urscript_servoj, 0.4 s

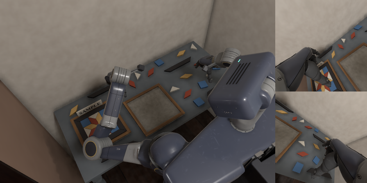R joints 64 62 -67 125 49 -97 42, 435 -231 221, 0 0 -100, 100 0 0, 72, tips 15 -12 123, 15 105 124, 6 43 74, -10 40 67, -22 39 60. L joints 42 72 -56 101 48 -98 38, 541 200 275, 0 0 -100, -100 0 0, 72, tips 15 12 123, 15 -105 124, 6 -43 74, -10 -40 66, -22 -39 59. Torso joints 608. Base. Camera -119 366 1133, 55 -21 -81, -46 -89 -8
servoj([1.1096, 1.0868, -1.1736, 2.1796, 0.8503, -1.6959, 0.7255]) # right
rq_move(65) # right
set_thumb([0.015, -0.012, 0.123]) # right
set_index([0.015, 0.105, 0.124]) # right
set_middle([0.006, 0.043, 0.074]) # right
set_ring([-0.010, 0.040, 0.067]) # right
set_little([-0.022, 0.039, 0.060]) # right
servoj([0.7254, 1.2561, -0.9733, 1.7565, 0.8404, -1.7141, 0.6658]) # left
rq_move(65) # left
set_thumb([0.015, 0.012, 0.123]) # left
set_index([0.015, -0.105, 0.124]) # left
set_middle([0.006, -0.043, 0.074]) # left
set_ring([-0.010, -0.040, 0.066]) # left
set_little([-0.022, -0.039, 0.059]) # left
set_torso([0.608])
set_base([0.000, 0.000, 0.0000])

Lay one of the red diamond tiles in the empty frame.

servoj([1.1137, 1.0865, -1.1720, 2.1875, 0.8522, -1.6991, 0.7273]) # right
rq_move(64) # right
set_index([0.016, 0.106, 0.124]) # right
set_little([-0.021, 0.039, 0.060]) # right
servoj([0.7283, 1.2563, -0.9716, 1.7653, 0.8419, -1.7187, 0.6689]) # left
rq_move(64) # left
set_index([0.016, -0.106, 0.124]) # left
set_ring([-0.010, -0.040, 0.067]) # left
set_little([-0.021, -0.039, 0.059]) # left
set_base([0.087, 0.028, 0.0431])
